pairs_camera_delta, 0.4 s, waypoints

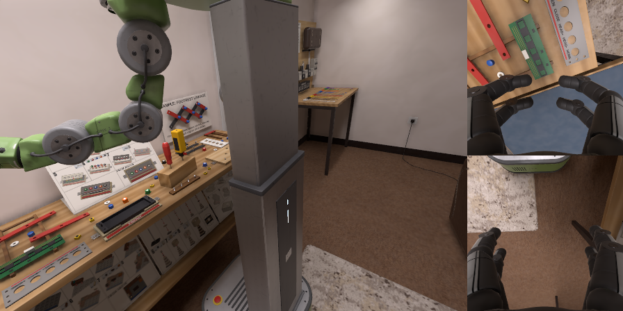R 297 184 1202, 10 90 43, -77 -20 60, 126, tips 18 -74 147, 18 74 147, -18 74 147, -18 -74 147. L -659 212 549, 13 88 45, 47 35 -81, 34, tips 18 25 131, 18 -25 131, -18 -25 131, -18 25 131. Base. Camera 1330, -9 -90 -43

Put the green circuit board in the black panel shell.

R: position x=+1 y=+0 z=+0 rotation rx=-0.1 ry=-0.1 rz=+0.1 index index_x=+0 index_y=+0 index_z=+0 middle middle_x=+0 middle_y=+0 middle_z=+0 ring ring_x=+0 ring_y=+0 ring_z=+0 | L: position x=+9 y=+14 z=+25 rotation rx=+2.4 ry=+19.5 rz=+6.5 grip=-1 thumb thumb_x=+0 thumb_y=+1 thumb_z=+0 index index_x=+0 index_y=+0 index_z=+0 middle middle_x=+0 middle_y=+0 middle_z=+0 ring ring_x=+0 ring_y=-1 ring_z=+0 | base forward=+0 left=+0 turn_left=+0.0
